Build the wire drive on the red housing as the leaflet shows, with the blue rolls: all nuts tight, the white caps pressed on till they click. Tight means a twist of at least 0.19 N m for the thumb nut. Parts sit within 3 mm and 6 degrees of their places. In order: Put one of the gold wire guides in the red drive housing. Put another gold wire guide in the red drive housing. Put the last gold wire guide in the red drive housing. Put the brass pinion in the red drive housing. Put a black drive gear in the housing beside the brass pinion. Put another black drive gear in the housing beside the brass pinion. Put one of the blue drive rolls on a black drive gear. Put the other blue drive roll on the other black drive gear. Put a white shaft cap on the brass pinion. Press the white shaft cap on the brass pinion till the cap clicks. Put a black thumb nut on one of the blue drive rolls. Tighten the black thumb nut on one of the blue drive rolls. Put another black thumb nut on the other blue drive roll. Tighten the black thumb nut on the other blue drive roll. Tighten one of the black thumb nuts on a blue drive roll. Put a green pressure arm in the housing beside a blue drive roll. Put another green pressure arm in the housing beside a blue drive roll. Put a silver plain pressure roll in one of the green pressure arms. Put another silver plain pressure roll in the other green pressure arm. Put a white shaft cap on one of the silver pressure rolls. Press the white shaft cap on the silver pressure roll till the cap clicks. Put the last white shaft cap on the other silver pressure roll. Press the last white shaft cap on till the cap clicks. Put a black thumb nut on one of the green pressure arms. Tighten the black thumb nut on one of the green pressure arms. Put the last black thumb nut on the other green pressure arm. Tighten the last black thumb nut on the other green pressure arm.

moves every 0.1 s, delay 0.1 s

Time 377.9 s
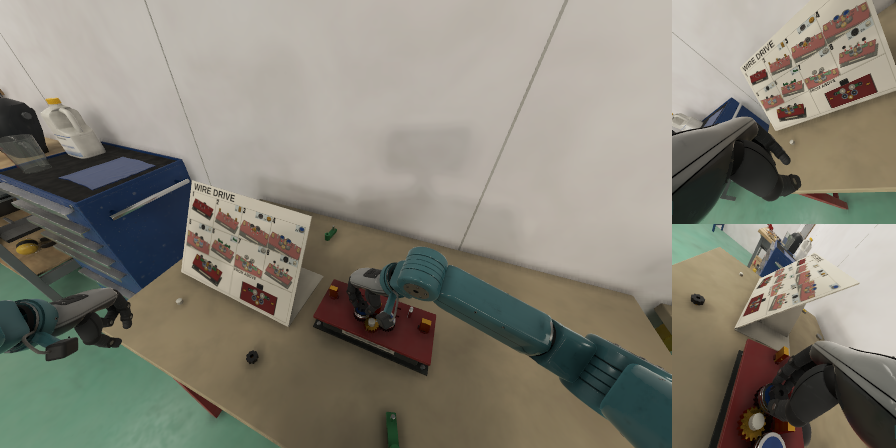C537 R518625333500600500438500579017t514530624i524561625m505562625e597592282 L401609307500600501512501401009t515470624i515436625m506457574e368545220

Rt506534485
hold
R501500501500511500500
R500500501500533499500
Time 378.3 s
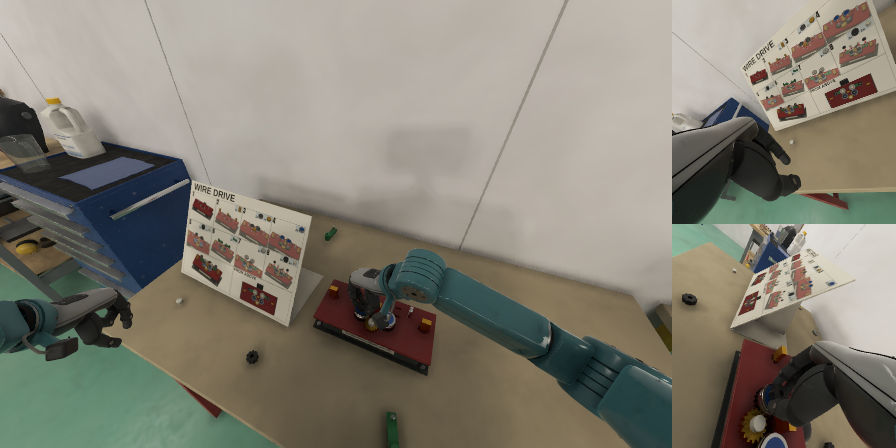C537 R518625333499600500440500580016t514529624i523561625m504561625e597592282 L401609307500600501512501401009t515470624i515436625m506457574e368545220

R500499501500538499500
R500499501500523500500
hold
hold
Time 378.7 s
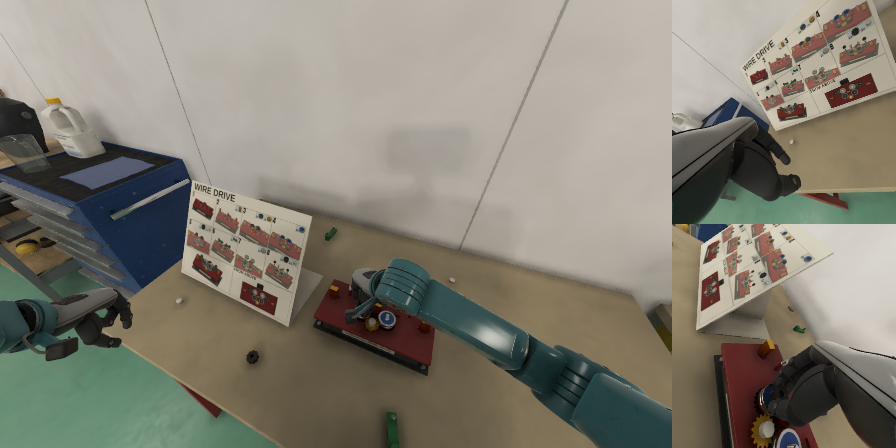C537 R518624334500600500476500597016t513529624i523560625m504561625e589597281 L401609307500600501512501401009t515470624i515436625m506457574e368545220

hold
R501500501500515499500
R501500501500531499500
R501500500500538500500
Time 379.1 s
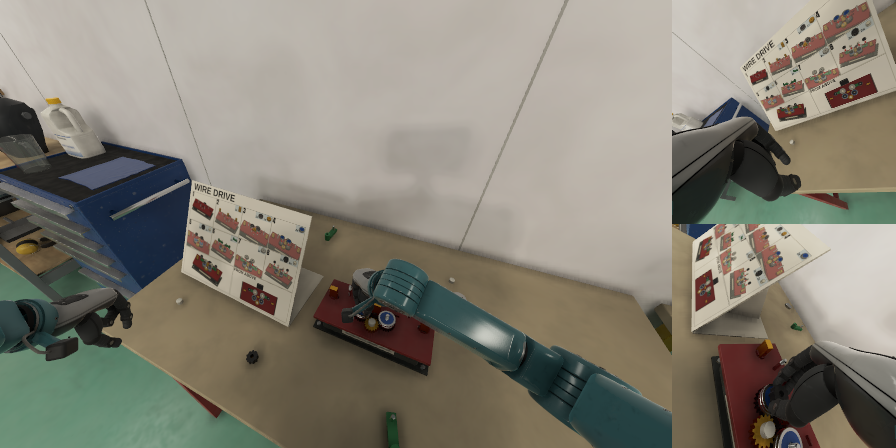C537 R518625334499600500484500599016t512529624i523560625m504561625e587598281 L401609307500600501512501401009t515470624i515436625m506457574e368545220

R501500500500536500500e466507503
R501500500500523499500
R501499500500510499500
Rt514534485i497482492
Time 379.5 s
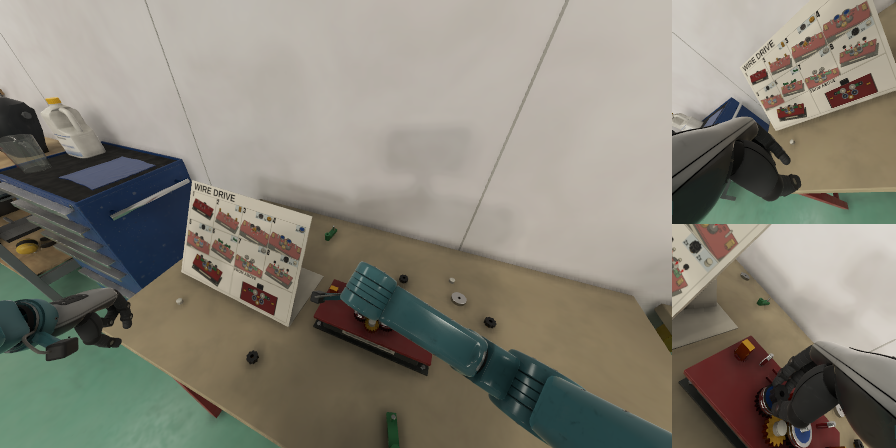C537 R518625334499600500529500596016t508530623i523560625m504562625e574602282 L401609307500600501512501401009t515470624i515436625m506457574e368545220

hold
hold
Rt508518495i498491497m501491496
Rt499500500i499500500m500500501
Rt500499500i499501500m500501500
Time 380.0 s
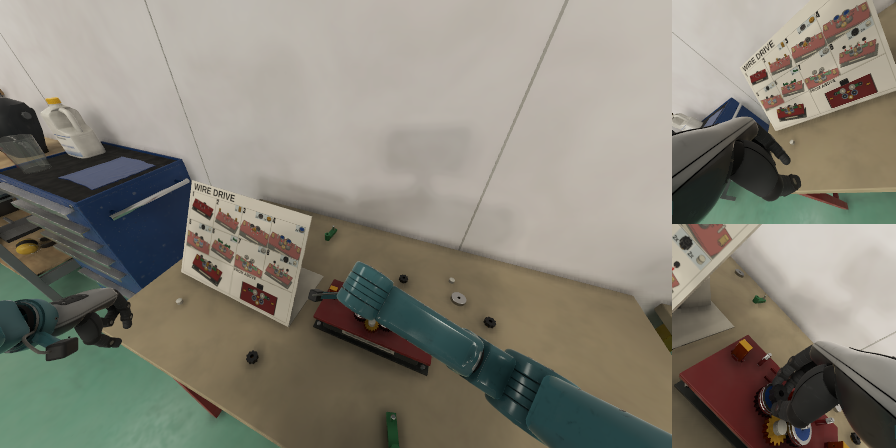C537 R518624334500600500531500595016t508530623i524560625m505561625e573602282 L401609307500600501512501401009t515470624i515436625m506457574e368545220

Rt500499500i499502500m499502500
Rt500499499i500502499
R500500500499496500500t500498500i500502500m500503500
R500500500499477500500t503493500i500509500m501508500
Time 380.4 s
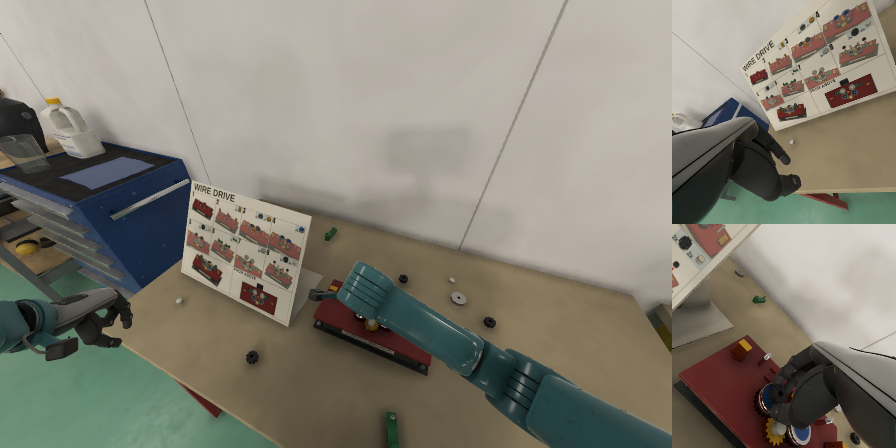C537 R518624334500600500531500595021t507527623i523563625m504564626e573602282 L401609307500600501512501401009t515470624i515436625m506457574e368545220

R500500500500456500500t505494501i500509500m502507500
R501501499500445501500t506497501i500506500
R501500499500443501500e550476501
R500499500500443501500t503501500
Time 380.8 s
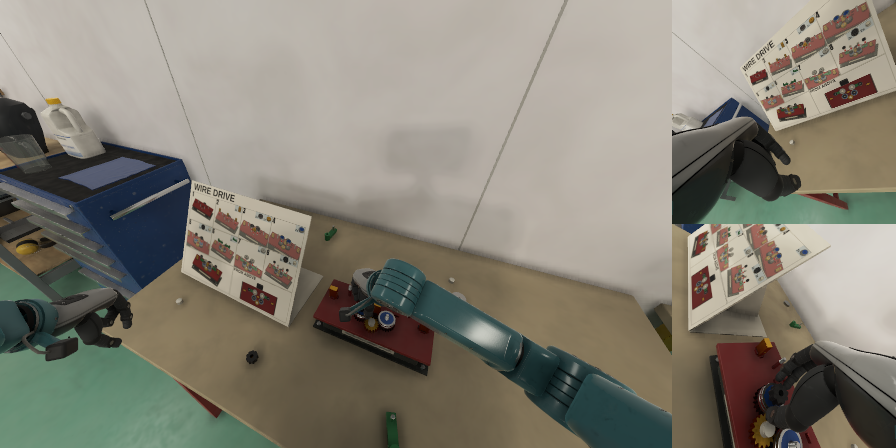C537 R518625334501600499471501596035t513522624i523572625m506571626e587598281 L401609307500600501512501401009t515470624i515436625m506457574e368545220

R500500500500443501500
R500500500500443501500m501500500
R500499501500447502500
R500498501500466502500
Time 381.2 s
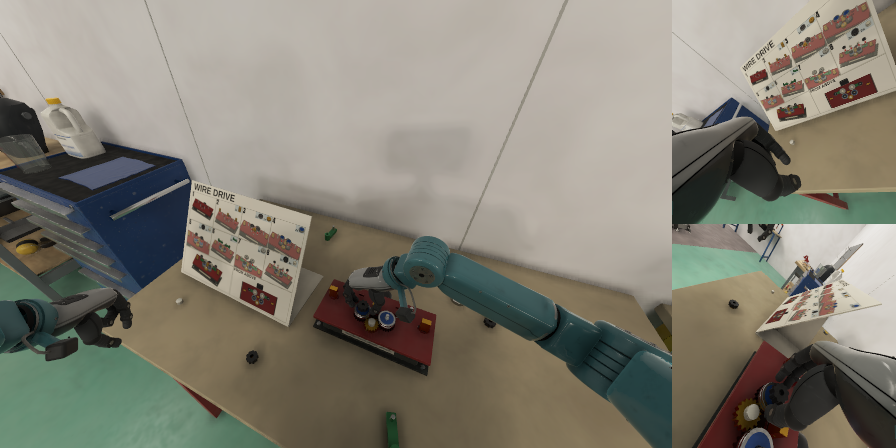C537 R518625333501600500411501545034t515522624i523572625m506571626e599587285 L401609307500600501512501401009t515470624i515436625m506457574e368545220

R500499501500486502500
hold
hold
hold
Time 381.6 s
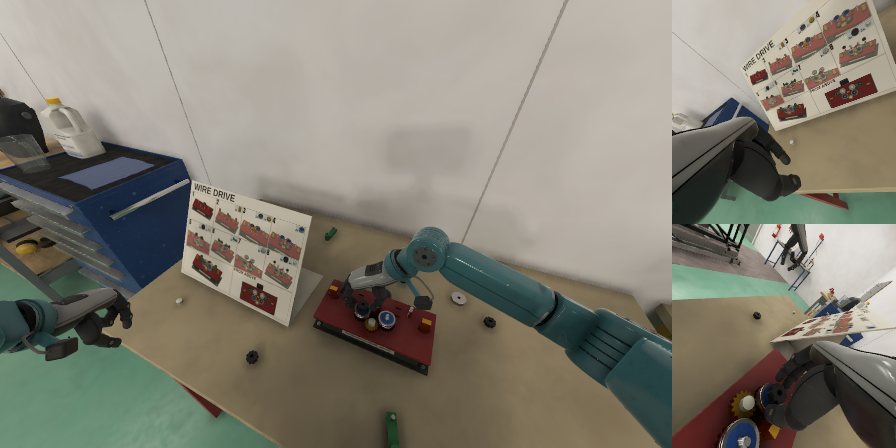C537 R518624334499600500403499525034t515522624i523572625m507571626e599584288 L401609307500600501512501401009t515470624i515436625m506457574e368545220

hold
hold
R500501499
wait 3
Rt500504500i500495500m500494500
hold
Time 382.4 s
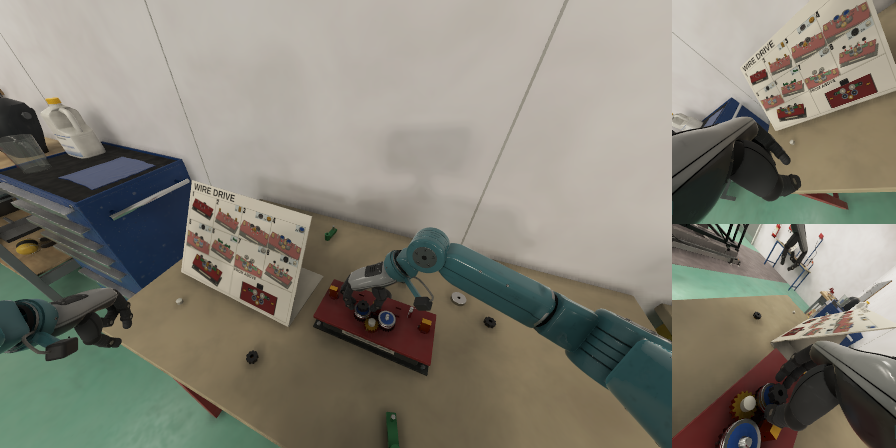C537 R518625334499600500403499525034t515522624i523572625m507571626e600584288 L401609307500600501512501401009t515470624i515436625m506457574e368545220

Rt500504500i500495500m500494500
Rt500504500i500495500m500494500
Ri500495500m500494500
Rt500499500i500495500m500497500
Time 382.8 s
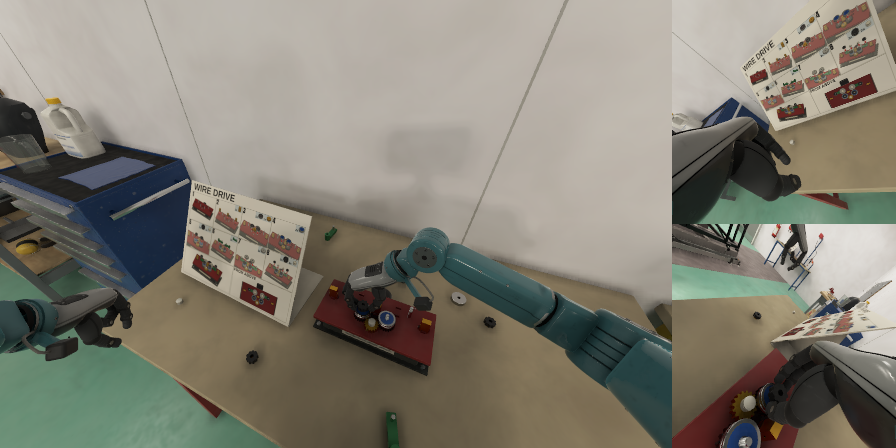C537 R518625334499600500403499525023t515526624i523566626m507564626e600584288 L401609307500600501512501401009t515470624i515436625m506457574e368545220

Ri500494500m500500499
Rt501508499i500497499m499495498
Rt502523494i499491497m499488495
Rt503528491i498488495m499485494
R500500500500504499500i498487495
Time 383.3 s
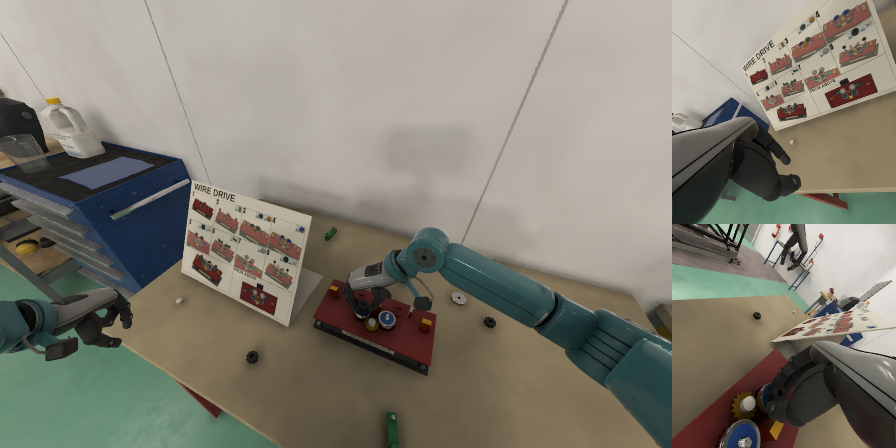C537 R518625334499600500403499525019t515528624i524562626m506561626e600584288 L401609307500600501512501401009t515470624i515436625m506457574e368545220

R500500500500512499500t502526491i497486495m499485494
R500500499500518499500
R500500499500521500500
R500500500500521500500
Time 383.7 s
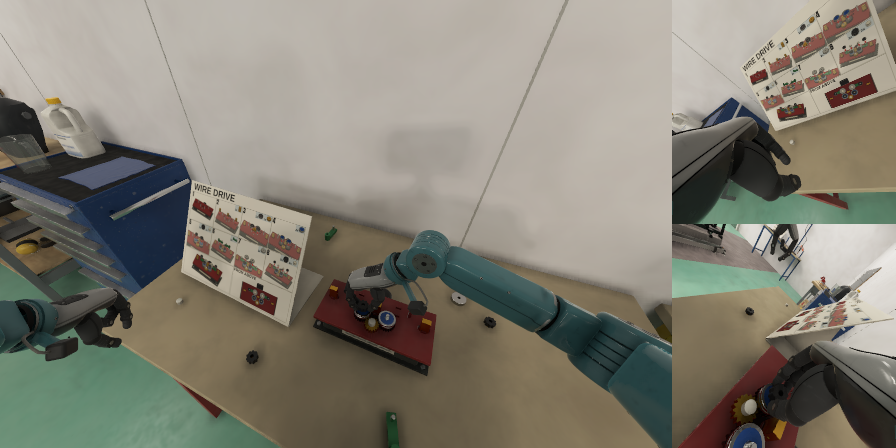C537 R518625333500600500408500539017t513529624i524560625m506561626e600585287 L401609307500600501512501401009t515470624i515436625m506457574e368545220

R500500500500520500500t508530489i498487495m500482492
R500500500500520500500t510533486i498485494m499480490
R501500500500521500500t512536484i497484494m498478489
R501500500500517500500t514536484
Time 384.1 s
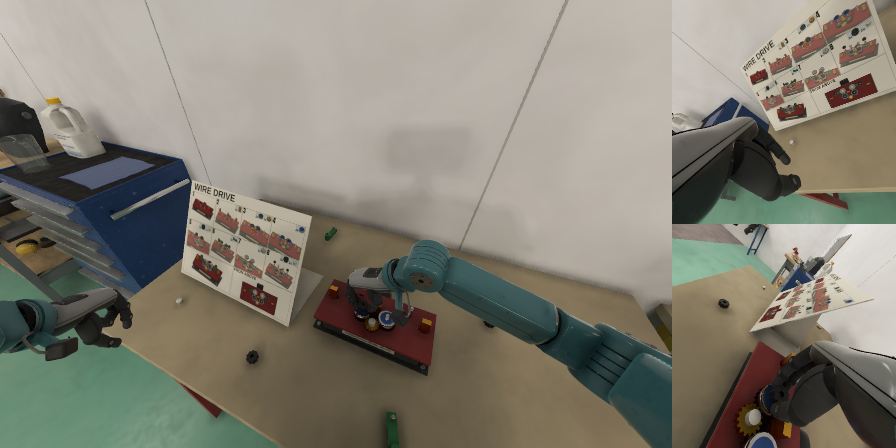C537 R518625333500600500423500564016t508529624i524558625m507562626e600588284 L401609307500600501512501401009t515470624i515436625m506457574e368545220

Ri496485493m499478488
Rt516535484i496484493m493477488
hold
Rt517535484m494477487
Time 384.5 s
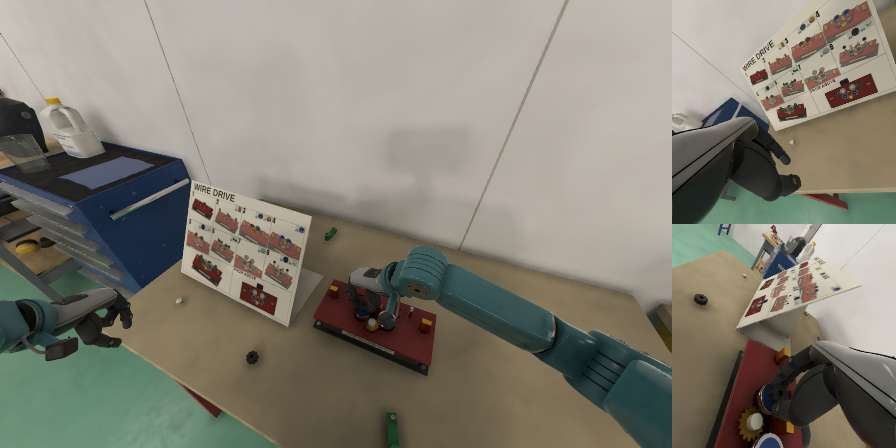C537 R518625334500600500433500575015t508530623i525559625m511562626e598590283 L401609307500600501512501401009t515470624i515436625m506457574e368545220

R499500497499501499500
R498500497499508500500
R497500497500515500500t517535484i494481492m501482491
R496499496500519500500i494479491m503488494
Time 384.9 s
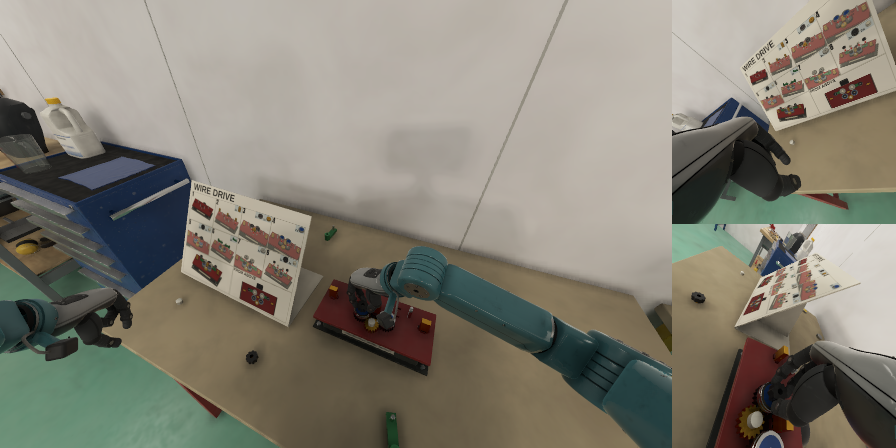C537 R518625334501600500437500578012t510532623i527561625m502556623e598590283 L401609307500600501512501401009t515470624i515436625m506457574e368545220

R495499496500519500500
R495499497499513500500
Rt518534484i492478490m501486493
hold
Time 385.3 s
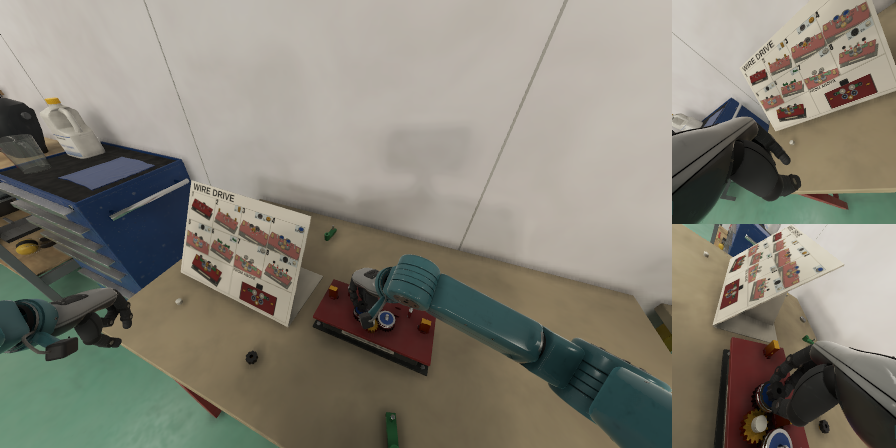C537 R519625334501600500458500591011t509533623i529560625m506557624e593594282 L400609307500600501512501401009t515470624i515436625m506457574e367545220

Rt519534483i489478489m499485492
Ri487477489
R492499495500503501500
R492500495500511501500
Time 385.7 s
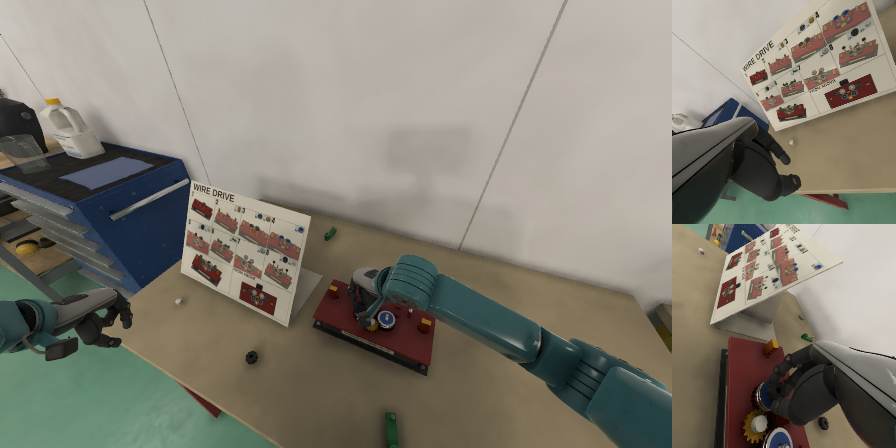C537 R519625334501600500459500591010t510532623i530559625m505556624e593594282 L400609307500600501512501401009t515470624i515436625m506457574e367545220

R491500495499517501500t521535482i491476488m501486493
R491500495499519500500
R490500495499515500500t510533485i493483493m500485492
R489499494499507501500
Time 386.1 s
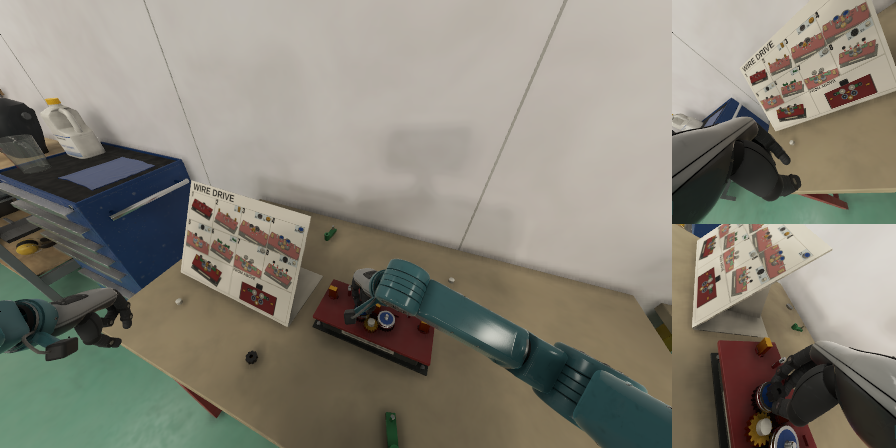C537 R519625334501600500479500598012t509532623i525561625m507557624e588597282 L400609307500600501512501401009t515470624i515436625m506457574e367545220

hold
hold
hold
R490499494499507501500
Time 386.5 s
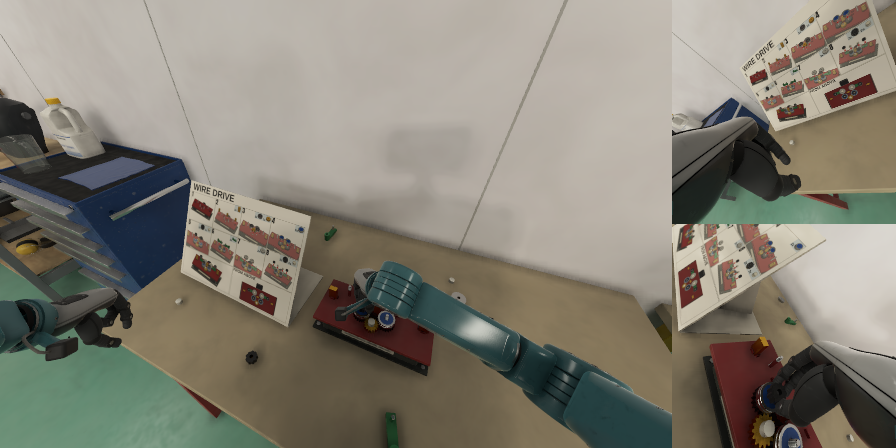C537 R518625334501600500487500599010t505534622i524561625m505557624e586598282 L400609307500600501512501401009t515470624i515436625m506457574e367545220

R489499495499515501500
R488499495499518501500
R488499495499517500500
R488499494499511500500
